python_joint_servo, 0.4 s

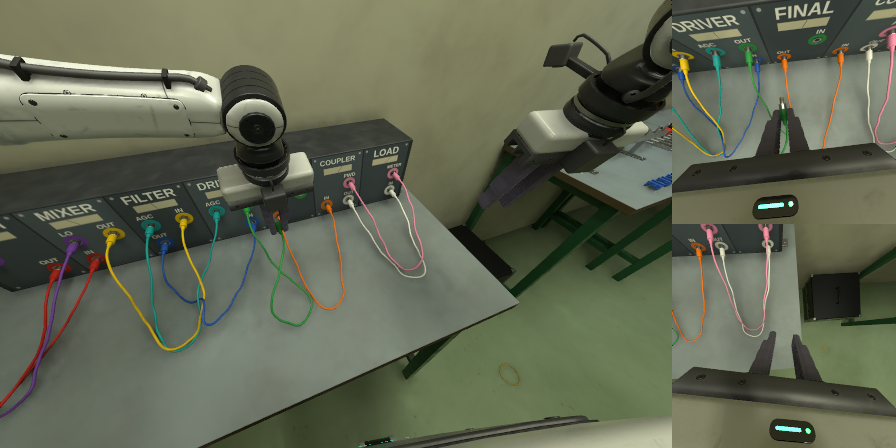R joints 106 75 -81 118 -86 98 -136, 428 -344 216, 29 0 -96, 0 -100 0, 30. L joints 111 20 -103 100 92 -83 95, 487 63 144, 28 8 -96, 27 -96 -1, 13. Torso joints 362. Base. Head -8 45. Camera 151 -11 474, 70 -9 -71, -13 -99 0
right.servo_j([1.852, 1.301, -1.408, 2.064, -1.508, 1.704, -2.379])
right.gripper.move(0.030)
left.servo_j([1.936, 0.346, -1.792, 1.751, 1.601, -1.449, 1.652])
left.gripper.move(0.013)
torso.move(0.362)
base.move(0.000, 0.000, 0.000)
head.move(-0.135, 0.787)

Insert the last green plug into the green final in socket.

right.servo_j([1.852, 1.301, -1.407, 2.063, -1.506, 1.705, -2.380])
left.servo_j([1.839, 0.128, -1.804, 1.348, 1.580, -1.396, 1.444])
left.gripper.move(0.000)
